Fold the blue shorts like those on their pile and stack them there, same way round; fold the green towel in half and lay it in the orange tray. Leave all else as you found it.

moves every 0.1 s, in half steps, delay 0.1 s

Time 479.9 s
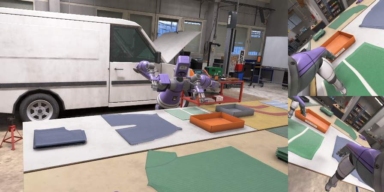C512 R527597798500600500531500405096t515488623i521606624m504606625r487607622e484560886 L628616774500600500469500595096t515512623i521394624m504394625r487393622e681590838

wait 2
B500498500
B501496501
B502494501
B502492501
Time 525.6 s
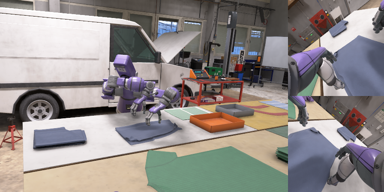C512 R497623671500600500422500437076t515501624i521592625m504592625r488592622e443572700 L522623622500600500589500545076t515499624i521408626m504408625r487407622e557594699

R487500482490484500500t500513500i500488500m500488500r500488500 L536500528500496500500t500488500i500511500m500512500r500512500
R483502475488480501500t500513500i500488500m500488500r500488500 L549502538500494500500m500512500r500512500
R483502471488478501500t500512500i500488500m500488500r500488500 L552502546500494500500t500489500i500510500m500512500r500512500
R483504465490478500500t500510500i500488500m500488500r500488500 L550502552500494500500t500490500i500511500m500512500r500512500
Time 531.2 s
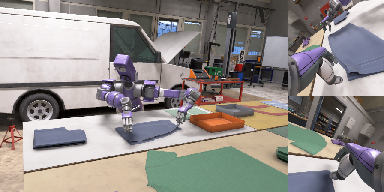C512 R486630598517590460494460408052t515514625i521581625m504580625r488579622e423595691 L575631661500600500576500564054t514487624i521418626m504418625r487422622e592599746

R501492564510518500500e486472501 L459496469500504500500r500489500
R504492568511518502500e488472504 L456496466500506500500i500497500
R504492572511518502500e492478503 L453496465
R507494575512518499500e498484501 L449496463500504500500
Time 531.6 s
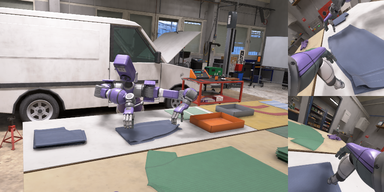C512 R486628611512593464481467408075t515502625i521592625m504592625r488593622e420590691 L566630654500600501579500562075t514498624i521408626m504408625r487408622e590600738

R509496581512518499500e500480503 L444496460500506500500
R512498582513518500500 L443498458
R513498580511518502500 L445498457497504500500
R516498583511518502500 L442498456497504500500
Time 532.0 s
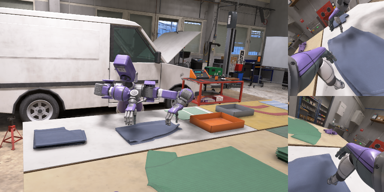C512 R487627628508595470469474409075t515502625i521592625m504592625r488593622e419587692 L555629645500600501580499559076t514498624i521408626m504408625r487408622e585600728

R516500583513518500500 L442500456500506500500
R518502579513516500500e527490502 L443502458e465492454
R519506578513518500500e532490503 L444504460500504500500
R520506573511518502500e535486503 L449504463497504500500
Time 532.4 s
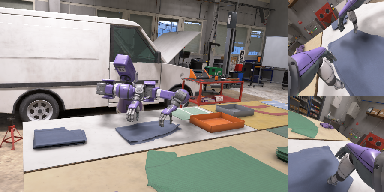C512 R490627645505597476457480412075t515502625i521592625m504592625r488593622e423585692 L543629636500600501582499557076t514498624i521408626m504408625r487408622e578599718

R519510568512518499500e536480508 L452506464498506501500
R519510561512518499500e533484507 L457508467500506500500
R516510553511518502500e536488508 L461508472
R516512548511518502500e536492508 L466510475499504498500
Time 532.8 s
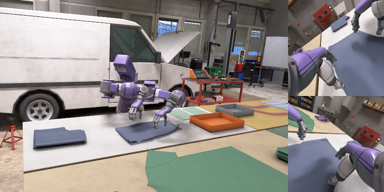C512 R494629660503598483446487417075t515502625i521592625m504592625r488593622e430582694 L533631629500600501585500553076t514498624i521408626m504408625r487408622e570599709

R516514541510518500500e534490509 L470510477498504501500
R514516532510516500500 L474512482498504501500
R513516528512518499500 L479514486500506500500
R511518522512518499500 L487514490
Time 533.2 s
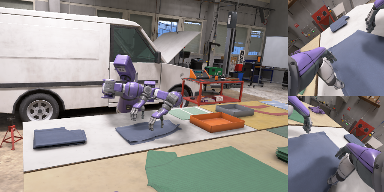C512 R497632668500599490436492424075t515502625i521592625m504592625r488593622e437580695 L527633625500600500586500551076t514498624i521408626m504408625r487408622e565599705

R511516514510518500500e529496508 L490514493500504500500
R510516510510518500500e527492509 L494512495500504500500
R509514508510518500500e520500507 L496512498500506500500
R505512504508512501500 L499512498
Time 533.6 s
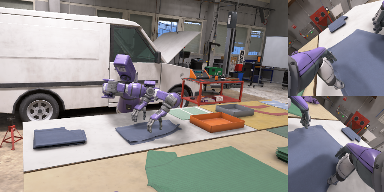C512 R499636671500600497426498433075t515502625i521592625m504592625r488593622e443581696 L525636623500600501588500548076t514498624i521408626m504408625r487408622e562600702

R503504500504506499500 L499504498
R500502500
R498500501500500500500
hold
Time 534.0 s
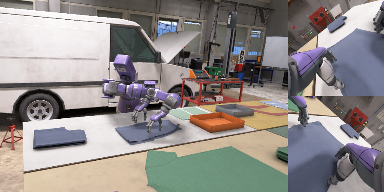C512 R499637672500600500423500436075t515502625i521592625m504592625r488593622e445582697 L525637623500600501589500546076t514498624i521408626m504408625r487408622e561601702

R502506499 L500506500
R500518497 L500518503
R500528497 L500528503
R502530499 L500530503
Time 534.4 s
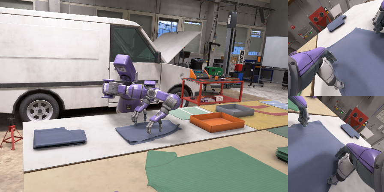C512 R499639672500600500423500436075t515502625i521592625m504592625r488593622e445583697 L525639623500600500588500547076t514498624i521408626m504408625r487408622e561602702

R502526499 L498526504
R502522499 L498520501
R500516500 L498516501
R500512500 L498514501
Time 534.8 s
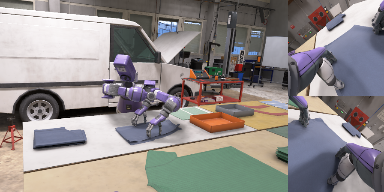C512 R499645671500600500423500436076t515502625i521592625m504592625r488593622e446587696 L524645624500600501589500547076t514498624i521408626m504408625r487408622e562605703

R499510498 L500508500
L500506500
R500506500 Lt501500500
hold
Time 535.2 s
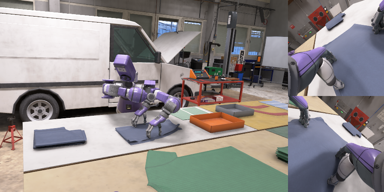C512 R499646671500600500423500436076t515501625i521592625m504592625r488593622e446588696 L524646624500600500589500547076t514498624i521408626m504408625r487408622e562605703

Rt500500499 L500504500
Rt501500499 Lt501501500m501500500
hold
Ri500501500m499500500 Li500500499
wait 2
Rt500506501i500497500m500497500r500498500 Lt500497500i500504500m500504500r500502500
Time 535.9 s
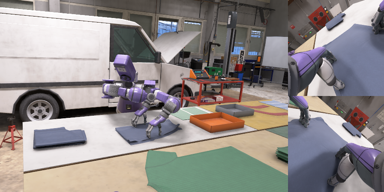C512 R499646671499600500423499436076t515501624i521592625m504592625r488593622e446588696 L524646624500600500588500547076t515499624i521408625m504408625r487408622e563606703

Rt500508501i500495500m500495500r500496500 Lt500495500i500508500m500505500r500504500
Lt500495500i500508501m500505500
Ri500495500m500495500r500496500 Lt500495500i500507500m500505500r500504500
Ri500495500m500495500r500496500 Lt500495500i500506500m500505500r500504500
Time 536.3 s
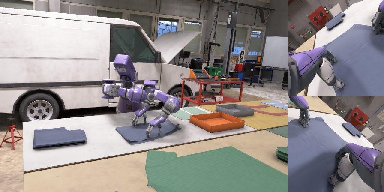C512 R499646671500600500423500436069t515505624i521589625m504589625r488589622e446588696 L524646624500600500589500547068t515496624i521414625m504412625r488411622e562606703

Ri500495500m500495500r500496500 Lt500495500m500505500r500504500
Ri500495500m500495500r500496500 Lt500495500i500506500m500505500r500504500
Ri500495500m500495500r500495500 Lt500495500m500505500r500505500
Rt500504500i500495500m500495500r500495500 Lt500495500i500505500m500505500r500505500
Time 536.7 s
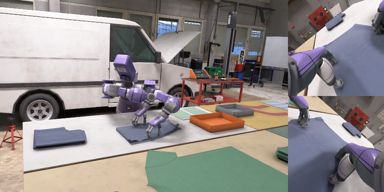C512 R499646671500600500423500436064t515506625i521585625m504585625r488585622e446588696 L524646624500600500589500546059t515492624i521420625m504417625r488416622e562606703

Ri500495500m500495500r500495500 Lt500495500i500505500m500505500r500505500
Rt500499500i500495500m500495500r500495500 L503506500t500495500m500505500r500505500
Ri500495500m500495500r500495500 Lt500495500i500505500m500505500r500505500
Ri500495500r500495500 Lt500495500m500505500r500506500
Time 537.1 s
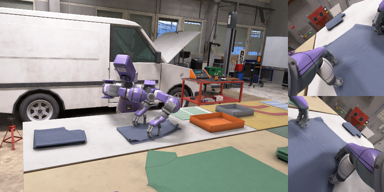C512 R499646671500600500423500436060t514506624i521581625m504581625r488578622e446588696 L524646624500600500589500546051t515489624i521423625m504421625r488422622e563606703

Ri500495500m500495500r500495500 Lt500495500i500504500r500506500
Ri500495500r500494500 Lt500495500i500504500m500505500r500506500
Ri500495500m499496500r500494500 Lt500495500i500504500r500506500
Ri500495500m499496500r500494500 Lt500495500i500504500m500505500r500506500
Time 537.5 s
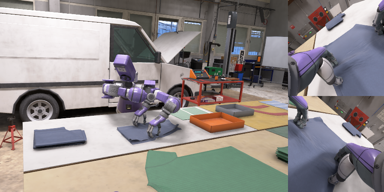C512 R499646671500600500423500436057t514505624i521577625m505576625r488572622e446588696 L524646624500600500589500546044t515486624i521427625m504426625r488430622e563606703

Ri500495500m500496500r500494500 Lt500494500i500505500m500505500r500506500
Ri500495500m500496500r500494500 L502506499t500494500r500506500
Ri500494500m500496500r500494500 Lt500494500i500505500m500505500r500506500
Ri500494500m500496500r500494500 Lt500494500i500505500m500505500r500506500
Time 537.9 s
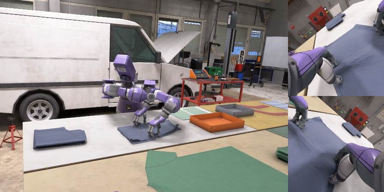C512 R499646671500600500423500436053t515505624i521574626m504572625r488564622e446588696 L524646624500600500589500546037t515482625i521431625m504430625r488437622e563606703

Ri500493500m500496501r500494500 Lt500493500i500505500m500505500r500506499
R503506500i500493499m500496500r500494500 Lt500493500i500506500m500505500r500506499
Ri500492499m500495500r500494499 Lt500492500i500506500m500505500r500506500
Ri500493500m500495500r500494499 Lt500492500i500506500m500505500
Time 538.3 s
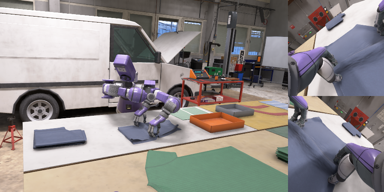C512 R499646671500600500423499436048t514505624i521568626m504567625r488557622e446588696 L524646624500600500589500546027t515478625i521436626m504435626r488445621e563606703

Ri500494500m500495500r500494500 Lt500491499i500507499m500506499r500505500
Rt501500500i500494500m500495500 Lt499491499i500507500m500506500r500506500
Ri500492499m500495500r500495500 Lt499491499i500507500m500505500
Ri500493499m500495500 Lt500492499i500506500m500505500
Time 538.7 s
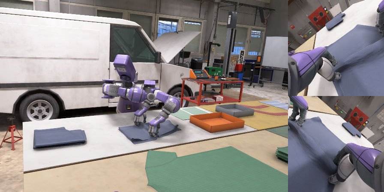C512 R499646671500600500423499436042t514505624i521563626m504561625r488551622e446588696 L524646624500600500589500546015t515472625i522443626m504441626r487451622e563606703

Ri499493499m500495500 Lt500496499i499508498m500506499
Ri499493500m500495500 Li499508498m500506499
Rm500495500r500499500 Lm500506499
Ri500493499m500495500 Li500502499m500506499
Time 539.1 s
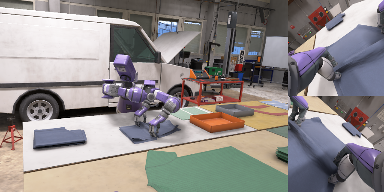C512 R499646671500600500423499436036t514505624i521557626m504555626r488548622e446588696 L524646624500600500589500546010t515472625i521448626m504445626r488453622e563606703

Ri500491498m500494500 Lm500506499
Rm500494500 Lm500506499
Rt500505500i500495499m500497500 Lt501486497i499507498m500503498
Rt502528497i499490496m500495497 Lt503470489i498516493m500507495
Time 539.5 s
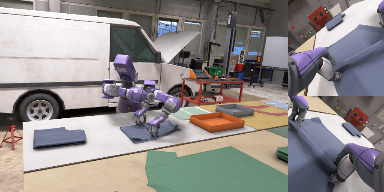C512 R499646671500600500423500436029t515505624i521549625m504549626r488547622e446588696 L524646624500600500589500546009t515472625i521448625m504448626r488453622e562606703

Rt503545490i498481491m501491494 L504508499500500500500t505456479i497524488m501512493
Rt505553482i496476486m501486492 Lt505456477i498525487m501513493
Rm501489494
Rt505540484 Lt505457477i497526486m498514493
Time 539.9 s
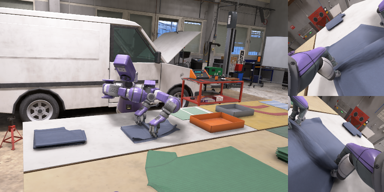C512 R500646671500600500423500436004t515525623i520543623m505544623r488547622e446588696 L524646624500600500589500546004t516467624i521449626m507448625r488453622e563606703

Rt505540483 Li497527486
Rt504540483
Rt505541481
Lt505455476
Rm501489494 Lm496514493
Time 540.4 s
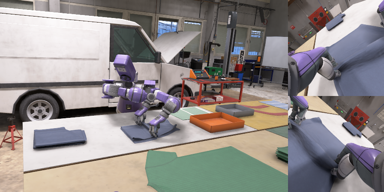C512 R500646671500600500423500436003t516527623i521545624m505545624r488547622e446588696 L524646624499600500589501546003t516467625i521450626m509449626r488453622e563606703

hold
Li496527485m497514492
hold
Lm499515492
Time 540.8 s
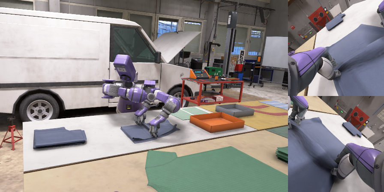C512 R500646671500600500423500436003t516527623i521545624m504545624r488547622e446588696 L524646624499600500589501546003t516467625i521450626m505449626r488453622e563606703

hold
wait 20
R500496500 L502500499
R500486500 L502490499
R500476500 L502478499
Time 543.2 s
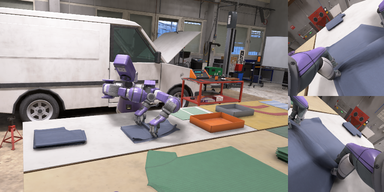C512 R500646671500600500423500436003t516527623i521545624m504545624r488547622e446588696 L524645624500600500589500546003t516467625i522450626m504450626r488453622e563606703

R498468501 L500468500
R498462501t504541481 L500460500t505454476
R500456500e498470507 L500456500
R500452500 L500450500i496528485
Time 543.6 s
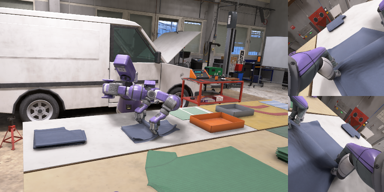C512 R499639671500600500423500436003t516527623i521545624m504545624r488547622e445585696 L524639624500600500589500546003t516467625i522450626m504450626r488453622e562603703

R500448500 L500448500t505454475m501515491e495468496
R500452500e498464511 L500452500
R500460500e501458514 L500460500
R500476500e500472510 L500476500
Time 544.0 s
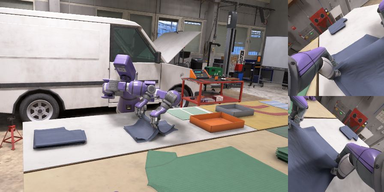C512 R499629671500600500423500436003t516527623i521545624m504546625r488547622e445578698 L524629624500600500589500546003t516467625i521449626m505450626r488453622e561597702

hold
R500500500
hold
hold
L500498500
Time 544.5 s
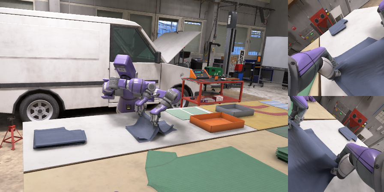C512 R500626671500600500423500436003t516527623i521545624m504546625r488547622e446574699 L524626624500600500589500546003t516467625i521449626m505450626r488453622e561596702

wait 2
R499494498 L500494500
R497486500500498500500 L501488502500498500500
R494480499500494500500 L503482500500494500500
R493478498500494500500 L504478502500494500500
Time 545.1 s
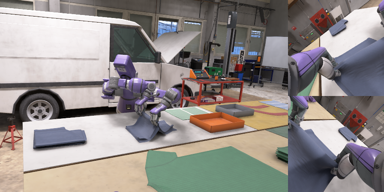C512 R499624671500600500424500435003t516527623i521545624m504546625r488547622e445573700 L524624624500600500588500547003t516467625i521449626m505450626r488453622e561595702

R492478496500492500500 L502476503500494500500
R489476496500492500500 L502478503500492500500
R486474495500490500500 L501476504500490500500
R485472497500490500500 L502472506500490500500
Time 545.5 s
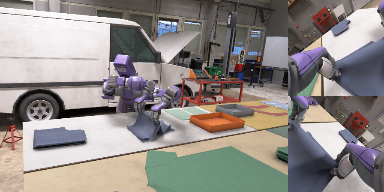C512 R498620670500600500427500432003t516528623i521545624m504546625r488547622e443571700 L525620625500600500586500551003t516467625i521449626m505449626r488453622e562593703

R484474495499490498500 L502472506500488500500
R481474495500488500500 L500474507500488500500
R478472491500486500500 L500472507500486500500
R476470491500484500500 L498472507500484500500
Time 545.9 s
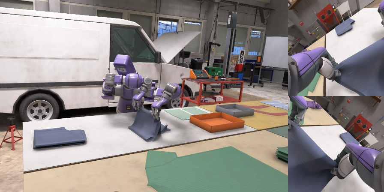C512 R494615669500600500433500426003t516528623i521546624m504546625r488547622e437568700 L525615626500600500581500558003t516467625i521449626m505449626r488453622e564591704

R469472489500484500500e457480503 L493474508500484500500
R461472485500482500500 L489474508500482500500
R451474482500480500500 L479472509500478500500
R441474479502478499500 L472474509500476500500
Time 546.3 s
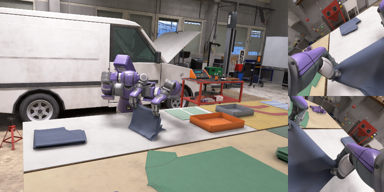C512 R488609667499600500442499419003t516528623i521546624m504546625r488547622e428564700 L524609627499600500574500568003t515467625i521449626m505449626r488453622e565589706

R433474475502478499500 L466474511500474500500e501478504
R431474475500478500500 L462474513500474500500e500472507
R433474478500480500500 L462474516500474500500e496478501
R437474483500480500500 L465476519502474499500e494480502
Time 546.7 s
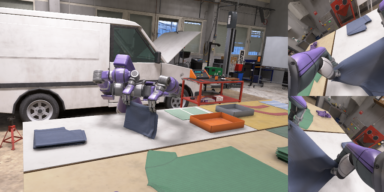C512 R475603662500600500456500410003t516528623i521546624m504546625r488547622e412563700 L517603630499600500560500580003t515467625i522449626m505449626r488453622e566584707

R442472486500480500500e435498517 L465472524500476500500
R444472490500482500500e437496520 L466470528500476500500
R448470494500486500500 L465470534500476500500
R449474499500488500500 L466474538500478500500
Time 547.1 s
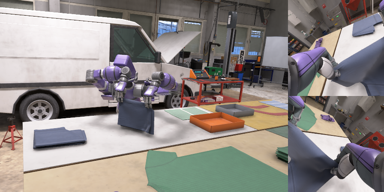C512 R462598658500600500469500405003t516528623i521546624m504546625r488547622e398563704 L510598634500600500544500590003t514467625i522449626m505449626r488453622e565579708

R450472503500486500500 L464472542500478500500
R452472506500488500500 L466472544500478500500
R458474511500490500500 L470474543502480499500
R465476514500490500500 L474476545502482499500
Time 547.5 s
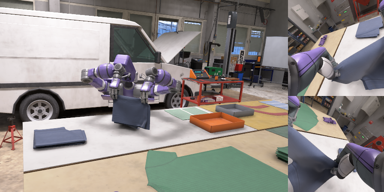C512 R452592659500600500478500402003t516528623i521546624m504546625r488547622e388564708 L502592643500600499529501596003t514467625i522449626m505449626r488453622e564575709

R472478516502490499500 L480478546500484500500
R479480519502490499500 L484480545501486502500
R483480521500490500500 L487482542501488502500
R483482521500490500500 L486482541500490500500
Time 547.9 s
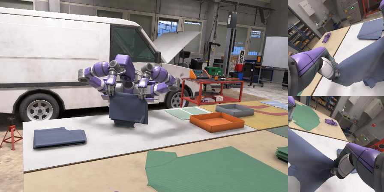C512 R445588662500600500485500401003t516528623i521546624m504546625r488547622e382564711 L498588652500600500517500598003t514467625i522450626m505449626r488453622e563570710

R485484519500492500500 L487484540502490499500
R486486521500494500500 L489486538502490499500
R489486521501494502500e483492518 L489486536500492500500
R489486521500494500500 L490488533500492500500
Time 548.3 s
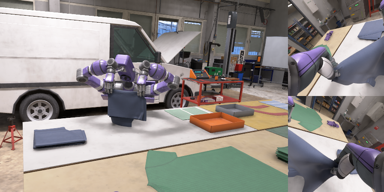C512 R442584666500600500491500400003t516528623i521546624m504546625r488547622e378564714 L495584661500600500510500600003t514467625i522450626m505449626r488453622e562567712

R491488522502494499500 L491488534
R492490519502494499500 L493490530502494499500
R495492519 L495492526
R496492518500496500500 L495492524500496500500
